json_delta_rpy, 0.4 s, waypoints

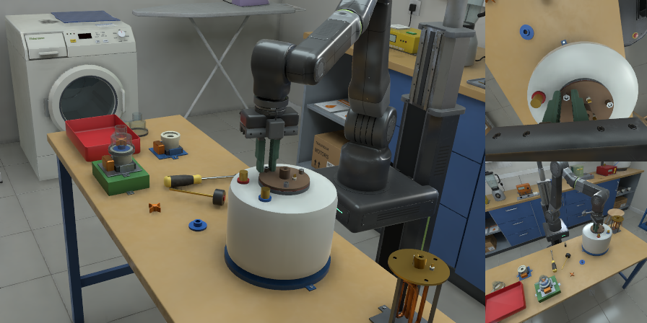R 509 231 214, 0 0 -100, -99 13 0, 16. Camera 1012 1150 698, -40 -82 -42, -91 42 5

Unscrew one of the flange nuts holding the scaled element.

{"arm": {"position": {"x": -0.4, "y": 0.2, "z": 0.6}, "rotation": {"roll": -0.1, "pitch": -0.1, "yaw": -53.7}}}
